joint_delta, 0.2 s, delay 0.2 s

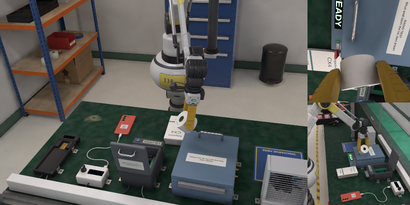R joints -20 43 135 -7 94 -88, 591 172 209, -2 -14 -99, 95 31 -6, 76. Torso joints 191. Camera 1692 391 1033, -80 -26 -54, -28 96 -6

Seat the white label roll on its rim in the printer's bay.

R615546466564478484490
